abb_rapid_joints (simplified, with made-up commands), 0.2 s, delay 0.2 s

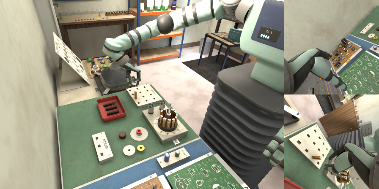R joints 47 53 -48 58 146 -130 -123, 443 -349 106, 13 37 -92, -99 15 -9, 9, tips 12 24 105, 13 55 106, 6 37 62. L joints 54 83 -44 139 88 -95 100, 397 243 317, 0 0 -100, -100 0 0, 81, tips 13 10 103, 18 -89 104, 3 -90 105. Torso joints 329. Base. Camera 715 301 562, -36 -72 -59, -90 43 2
T_ROB_R: MoveAbsJ [47.2,52.6,-47.5,58.5,145.9,-130.0,-122.9], v10, fine, tool0;
T_ROB_R: g_MoveTo 8.8;
T_ROB_R: Set_thumb [12.3,24.3,104.5];
T_ROB_R: Set_index [12.8,54.6,105.7];
T_ROB_R: Set_middle [5.5,36.9,62.0];
T_ROB_L: MoveAbsJ [54.0,83.0,-43.6,139.4,87.9,-94.7,100.3], v10, fine, tool0;
T_ROB_L: g_MoveTo 80.6;
T_ROB_L: Set_thumb [12.8,10.3,103.3];
T_ROB_L: Set_index [17.8,-89.1,104.3];
T_ROB_L: Set_middle [3.4,-89.6,105.2];
Set_torso [328.7];
Set_base [0.0,0.0,0.0];

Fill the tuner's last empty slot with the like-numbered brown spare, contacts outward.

T_ROB_R: MoveAbsJ [46.4,50.4,-48.2,57.2,142.8,-132.9,-128.3], v50, fine, tool0;
T_ROB_R: g_MoveTo 9.0;
T_ROB_R: Set_thumb [12.3,24.1,104.5];
T_ROB_R: Set_index [12.6,54.0,105.7];
T_ROB_R: Set_middle [4.7,36.9,61.7];
